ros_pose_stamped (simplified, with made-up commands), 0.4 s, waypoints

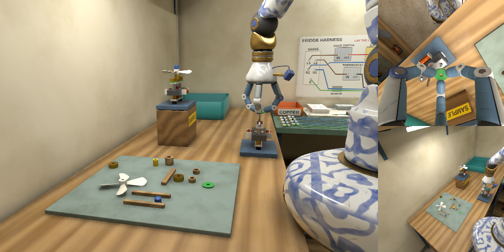R 325 -269 131, 0 0 -100, 87 49 0, 22, tips 0 -19 132, 17 9 132, -16 9 132. Base. Camera 211 558 290, 37 -90 -24, -92 -38 -1
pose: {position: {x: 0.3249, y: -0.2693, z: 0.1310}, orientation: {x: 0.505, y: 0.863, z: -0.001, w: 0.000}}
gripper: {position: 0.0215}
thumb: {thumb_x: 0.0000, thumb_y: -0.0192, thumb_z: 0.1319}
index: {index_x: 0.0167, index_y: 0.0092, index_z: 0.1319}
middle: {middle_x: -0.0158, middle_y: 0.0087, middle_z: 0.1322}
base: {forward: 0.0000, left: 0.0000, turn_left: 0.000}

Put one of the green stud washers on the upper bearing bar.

pose: {position: {x: 0.3242, y: -0.2694, z: 0.1056}, orientation: {x: 0.505, y: 0.863, z: -0.001, w: 0.000}}
gripper: {position: 0.0069}
thumb: {thumb_x: 0.0000, thumb_y: -0.0178, thumb_z: 0.1309}
index: {index_x: 0.0138, index_y: 0.0074, index_z: 0.1299}
middle: {middle_x: -0.0119, middle_y: 0.0066, middle_z: 0.1298}
base: {forward: 0.0000, left: 0.0004, turn_left: 0.000}
